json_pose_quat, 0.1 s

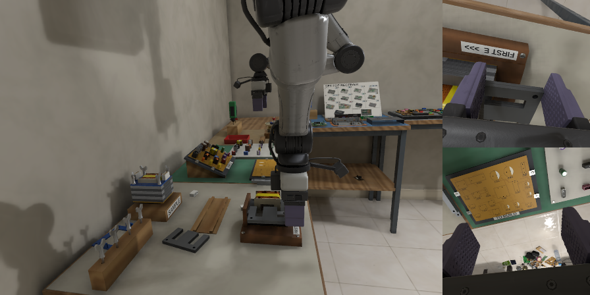R 143 -260 253, 0 0 -100, 1 -100 0, 94. L -24 294 79, -1 0 -100, -11 99 0, 64. Base. Camera -59 857 379, 32 -92 -25, -95 -31 -7
{"right": {"position": [0.143, -0.260, 0.253], "rotation": [0.001, -1.000, -0.003, -0.002], "gripper": 0.094}, "left": {"position": [-0.024, 0.294, 0.079], "rotation": [0.004, 0.054, -0.999, -0.001], "gripper": 0.064}, "base": [0.000, 0.000, 0.000]}

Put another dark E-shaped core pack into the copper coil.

{"right": {"position": [0.143, -0.260, 0.254]}, "left": {"position": [-0.022, 0.292, 0.077], "rotation": [0.002, 0.054, -0.999, -0.001], "gripper": 0.054}}
